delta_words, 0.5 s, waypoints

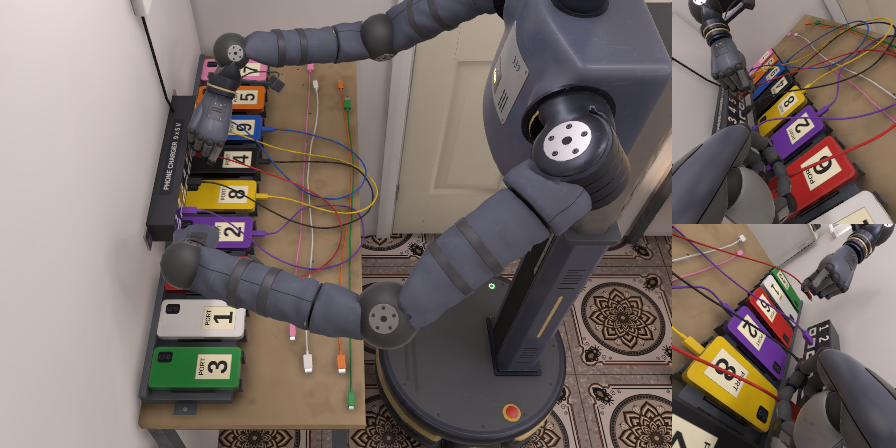R -260 1031 897, -34 94 -5, -6 -8 -100, 0, tips 18 41 106, 19 52 108, 6 46 62, -10 43 56, -22 42 51. L -231 1024 629, -11 99 5, 1 5 -100, 0, tips 19 -41 106, 19 -53 107, 7 -45 63, -10 -43 56, -22 -42 51. Base. Camera 1144, 0 82 58, 100 0 0

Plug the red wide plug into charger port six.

R left 21 up 2 away 2 tipaway 4t503522484i505481485m500500500r500500500l500500500 L right 4 up 3 ccw 1t503479485i505520485m500501501r500501500l501501500 B500500500
